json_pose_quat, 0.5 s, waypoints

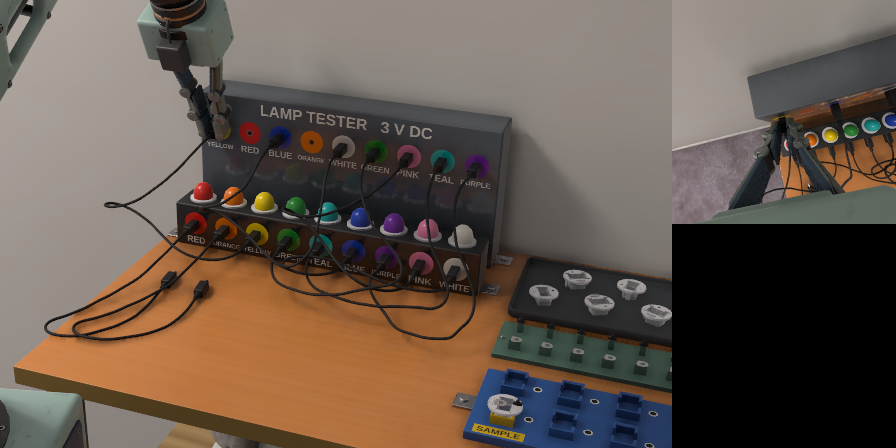R 794 -54 157, 41 -10 -91, -24 -97 0, 11. Camera -472 -319 610, 90 7 -42, 9 -100 2
{"arm": {"position": [0.794, -0.054, 0.157], "rotation": [0.027, 0.969, -0.120, 0.213], "gripper": 0.011}}

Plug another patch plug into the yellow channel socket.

{"arm": {"position": [0.794, -0.054, 0.156], "rotation": [0.027, 0.969, -0.120, 0.215], "gripper": 0.022}}
